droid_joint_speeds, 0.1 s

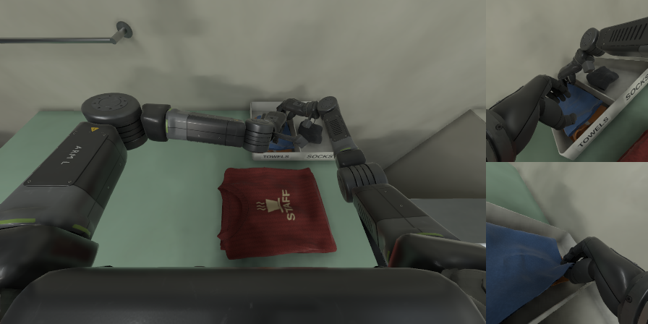R joints 52 17 -18 46 77 -56 -65, 682 -175 43, 27 31 -91, 59 69 42, 1, tips 15 39 125, 22 55 125, 4 55 125, -13 54 121, -28 55 110. L joints 85 11 -99 102 23 -64 93, 494 -130 135, 27 -25 -93, -89 32 -34, 37, tips 14 -21 124, 21 -73 125, 4 -73 125, -13 -74 122, -27 -75 109. Torso joints 295. Base. Head 0 54. Camera 85 -1 573, 55 0 -84, 0 -100 0

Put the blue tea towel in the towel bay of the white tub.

[0.14, -0.01, -0.24, -0.01, -0.42, 0.06, 0.46, 0.86, 0.000, -0.068, -0.011, -0.006, 0.058, -0.013, 0.000, 0.069, -0.006, 0.000, 0.062, -0.003, 0.010, 0.030, -0.010, 0.00, 0.00, 0.00, 0.00, 0.00, 0.00, 0.00, 0.61, 0.000, 0.000, 0.000, 0.000, 0.000, 0.000, 0.000, 0.000, 0.000, 0.000, 0.000, 0.000, 0.000, 0.000, 0.000, 0.000, 0.000, 0.000, 0.00, 0.00, 0.00]
